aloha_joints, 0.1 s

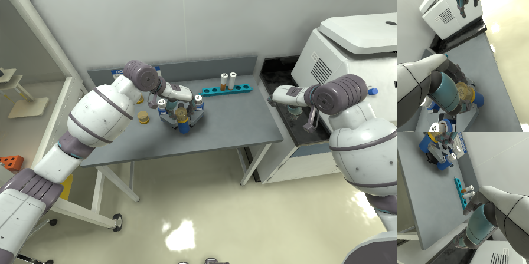R joints 17 41 1 126 37 -76 -25, 591 -361 966, 28 -32 -90, 77 64 0, 42, tips 21 16 153, 21 100 155, 8 55 93. L joints 50 30 -41 103 59 -75 -23, 644 33 909, 2 2 -100, -37 93 1, 42, tips 22 -24 153, 34 -86 154, 9 -88 154. Torso joints 535. Base. Camera 141 -5 1500, 56 -4 -83, -6 -100 0
[0.864, 0.520, -0.723, 1.804, 1.034, -1.302, -0.403, 0.36, 0.022, -0.024, 0.153, 0.034, -0.086, 0.154, 0.009, -0.088, 0.154, 0.288, 0.710, 0.011, 2.193, 0.653, -1.323, -0.430, 0.35, 0.021, 0.016, 0.153, 0.021, 0.100, 0.155, 0.008, 0.055, 0.093, 0.535, 0.000, 0.000, 0.000]

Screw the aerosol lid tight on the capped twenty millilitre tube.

[0.959, 0.496, -0.764, 1.647, 1.315, -1.419, -0.862, 0.23, 0.022, -0.029, 0.152, 0.034, -0.083, 0.153, 0.009, -0.085, 0.153, 0.291, 0.711, 0.010, 2.193, 0.653, -1.324, -0.429, 0.35, 0.022, 0.015, 0.153, 0.021, 0.101, 0.155, 0.008, 0.054, 0.092, 0.534, 0.000, 0.000, 0.000]
